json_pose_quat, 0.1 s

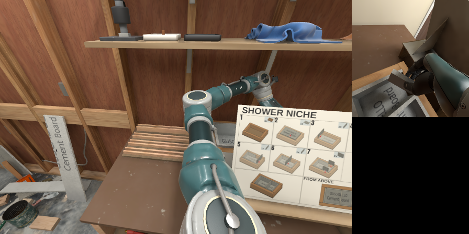R -120 -729 222, -13 -18 -98, -80 60 0, 9, tips 15 33 125, 21 57 125, 4 57 125, -12 55 122, -27 53 110. Base. Head -66 33. Camera 87 -89 597, 34 -76 -55, -91 -41 0
{"arm": {"position": [-0.120, -0.729, 0.222], "rotation": [0.099, 0.446, -0.888, 0.050], "gripper": 0.009, "thumb": [0.015, 0.033, 0.125], "index": [0.021, 0.057, 0.125], "middle": [0.004, 0.057, 0.125], "ring": [-0.012, 0.055, 0.122], "little": [-0.027, 0.053, 0.110]}, "base": [0.000, 0.000, 0.000], "head": [-1.152, 0.576]}

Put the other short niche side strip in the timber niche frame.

{"arm": {"position": [-0.120, -0.729, 0.219], "rotation": [0.090, 0.442, -0.891, 0.053], "gripper": 0.000, "thumb": [0.014, 0.039, 0.123], "index": [0.021, 0.053, 0.124], "ring": [-0.012, 0.054, 0.121], "little": [-0.027, 0.054, 0.110]}, "head": [-1.151, 0.577]}
